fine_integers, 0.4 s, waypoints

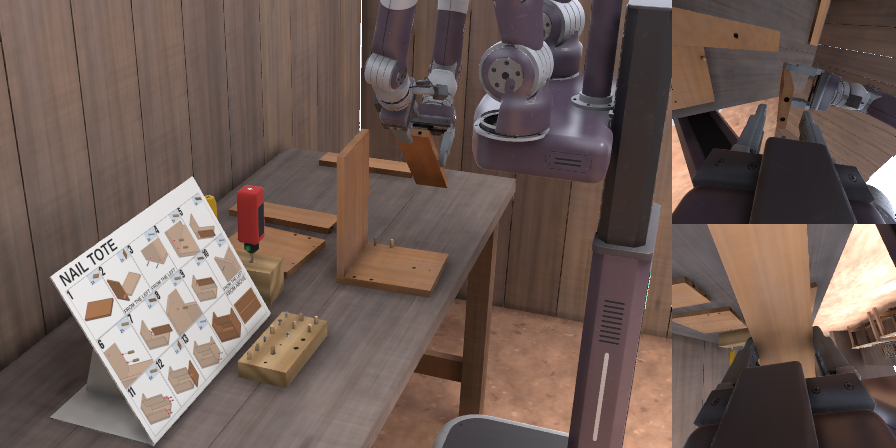R 302 -123 937, 0 71 -70, -100 0 1, 75. L 304 -3 1048, 0 -71 -70, 0 -70 71, 49. Base. Camera -203 1730 1663, 33 -85 -42, -93 -36 0
30175,-12261,93691,-17552,17610,7389,7524,30415,-285,104839,23531,-48,9,4857,0,0,0

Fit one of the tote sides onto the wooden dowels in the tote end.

30227,-12306,93754,-17508,17596,7486,6514,30371,-7725,97631,23551,59,32,4857,1,3,0
